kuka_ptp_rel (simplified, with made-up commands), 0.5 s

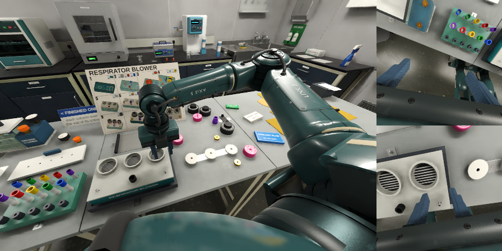R joints 101 30 -101 114 -84 81 -91, 384 -74 115, 1 1 -100, -11 -99 -1, 41. L joints -7 114 18 104 116 -93 20, 373 424 265, 0 0 -100, 0 -100 0, 110. Torso joints 390. Base. Head -26 41. Camera 105 -37 476, 68 -33 -66, -43 -90 0

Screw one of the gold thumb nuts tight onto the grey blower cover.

R: PTP_REL {A1 1.32, A2 19.33, A3 -2.40, A4 1.77, A5 -0.95, A6 1.67, A7 -20.40}
L: PTP_REL {A1 0.00, A2 0.09, A3 0.07, A4 -0.11, A5 0.10, A6 -0.08, A7 -0.05}
SET_torso({t1 -0.9})
